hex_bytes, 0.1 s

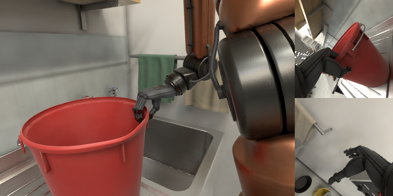R 470 -35 492, 0 100 0, 53 0 85, 81, tips 13 -10 103, 18 89 104, 3 90 105, -11 90 102. L -18 199 424, -34 93 -14, 87 37 34, 6, tips 13 -25 104, 19 -43 105, 3 -44 104, -11 -47 102. Camera 1324, 0 31 95, 100 1 0

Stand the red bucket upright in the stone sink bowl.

7FE8017FB8008008000008008008008008008008008008008008008008057B976584580B807FFF800800800800800800800800800800800800
